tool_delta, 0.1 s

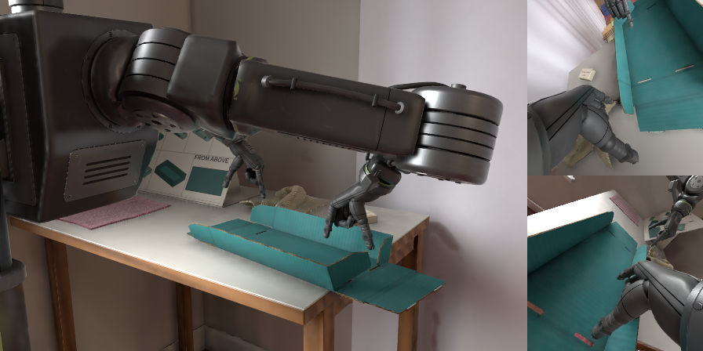R 152 295 841, 1 100 -1, -69 2 72, 61, tips 13 -11 103, 13 89 104, 5 37 62, -8 34 55, -18 33 50. L -49 264 1115, -20 98 6, -93 -21 29, 61, tips 13 10 103, 13 -89 104, 5 -37 62, -8 -34 56, -18 -33 50. Base. Camera 1082, 0 20 98, 100 1 0

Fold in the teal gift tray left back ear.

R499501523501500499499t500500500i500500500m500500499r500500499l500500500 L503500515500500500501t500500501i500500500m500500500r500500500l500500500 B500500500
